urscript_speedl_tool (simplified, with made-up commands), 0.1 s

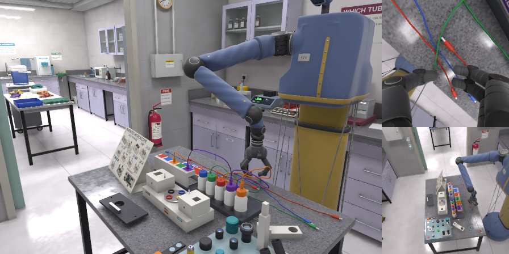R 344 643 1309, 0 100 0, -99 0 10, 28, tips 0 -26 159, 15 25 160, -15 24 160. Base. Camera 690, 0 27 96, 100 1 0

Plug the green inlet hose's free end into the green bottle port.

speedl(in_tool([-0.038, -0.074, -0.001, 0.01, 0.00, 0.21]), a=5)
rq_move(208)
set_thumb([0.000, 0.000, 0.000])
set_index([0.000, 0.000, 0.000])
set_middle([0.000, 0.000, 0.000])
set_base([0.000, 0.000, 0.00])
